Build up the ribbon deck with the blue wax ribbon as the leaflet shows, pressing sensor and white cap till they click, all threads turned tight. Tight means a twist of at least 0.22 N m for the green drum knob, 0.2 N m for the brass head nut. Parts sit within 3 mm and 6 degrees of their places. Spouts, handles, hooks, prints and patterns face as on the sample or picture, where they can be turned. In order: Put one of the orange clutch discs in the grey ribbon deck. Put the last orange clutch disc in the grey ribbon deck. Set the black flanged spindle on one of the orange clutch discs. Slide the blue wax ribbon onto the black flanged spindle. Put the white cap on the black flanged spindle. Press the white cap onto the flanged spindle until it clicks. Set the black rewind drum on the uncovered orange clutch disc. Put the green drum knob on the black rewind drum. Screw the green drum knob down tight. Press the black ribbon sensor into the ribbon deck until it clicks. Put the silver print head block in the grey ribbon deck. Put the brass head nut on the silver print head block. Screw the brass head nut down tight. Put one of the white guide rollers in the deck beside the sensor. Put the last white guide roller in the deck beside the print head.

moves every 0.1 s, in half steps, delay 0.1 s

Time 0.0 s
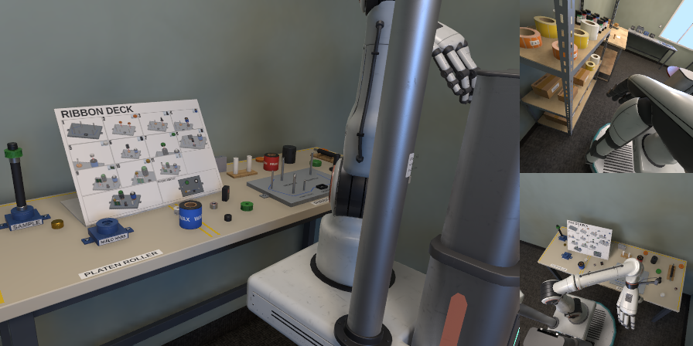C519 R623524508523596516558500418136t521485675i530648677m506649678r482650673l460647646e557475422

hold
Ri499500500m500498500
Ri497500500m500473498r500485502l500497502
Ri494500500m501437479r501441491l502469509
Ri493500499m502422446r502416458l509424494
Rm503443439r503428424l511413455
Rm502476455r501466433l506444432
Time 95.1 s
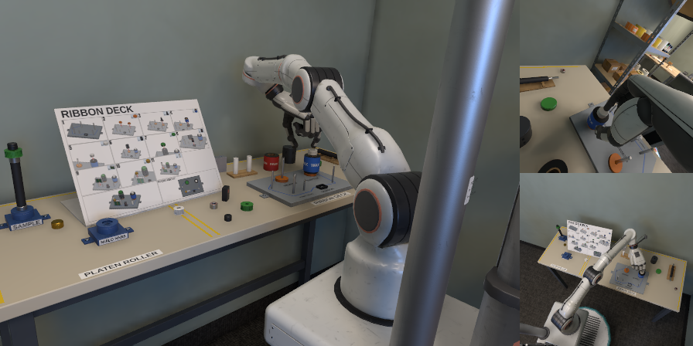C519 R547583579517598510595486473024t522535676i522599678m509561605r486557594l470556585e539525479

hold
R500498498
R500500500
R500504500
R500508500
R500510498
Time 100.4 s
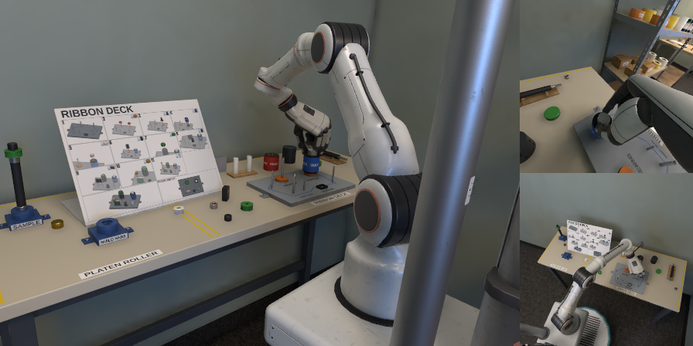C519 R555588577512593534597497474016t521538677i522589679m509562597r486557586l470557577e546501464

R500496498
R500494498m500500496r499501496l500501497
Rm500500496l500501497
R500494498
Rm500501497r500502498l500501499
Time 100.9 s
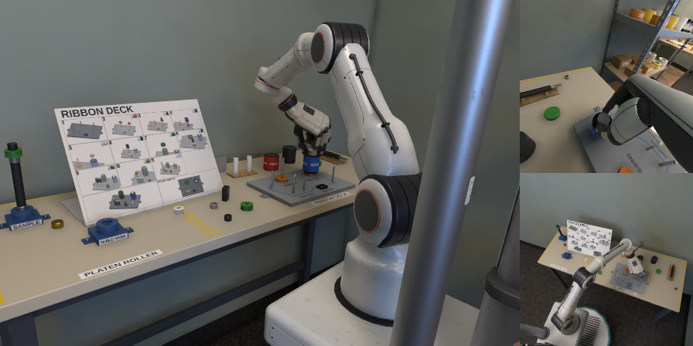C519 R555587577512593534596497474016t521538677i522589679m509562590r486558581l469559573e546501465

hold
hold
R500494498m500501500r499502499
hold
R500494498
hold
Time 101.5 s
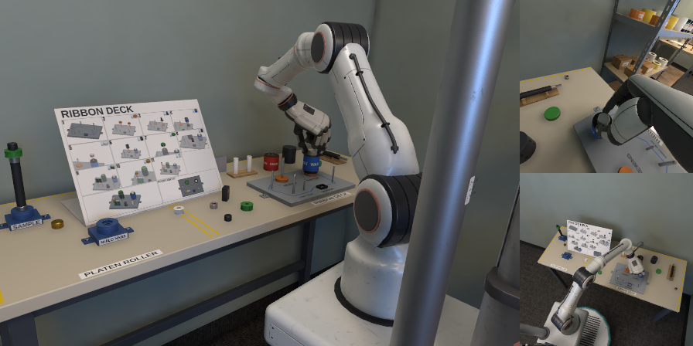C519 R555587577512593533596497474017t521538677i522589679m509564589r485561579l469560572e546501464

hold
R502498498
R502502498
hold
R499502496
hold
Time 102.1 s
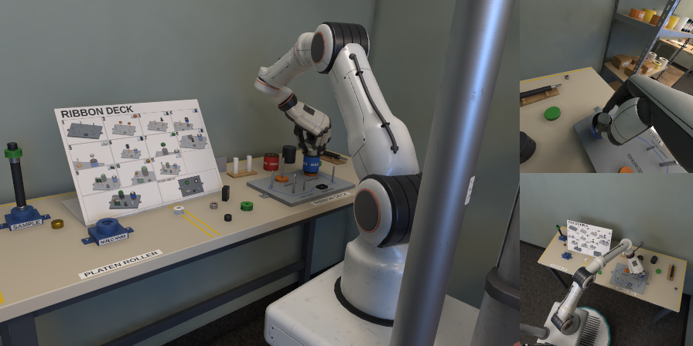C519 R555587577512593534596497474017t521538677i522589679m509564589r485561579l469560572e546501465

hold
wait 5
R499500496t501515496i502485495m500500501r500500501
Rt501503498i501499498m500500503r501497504l500500503
R500500498t500490500i500515500m500498509r500499507l502495507
R500500498t500485500i500520500m499498514r500498508l502496510
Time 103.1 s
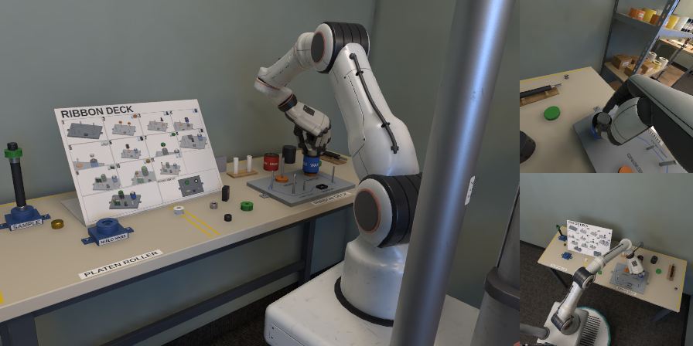C519 R555588577512593534596497474019t522537676i522592677m509563593r486559583l469558576e546501464

Rt499484501i499520501l501497508
R502494498i500509500m500500508l500500505
R502478498t500497500i500502500m500500503r500500503
R500460502r500500503
R493454521502494500500t500501500r500500503l501500501
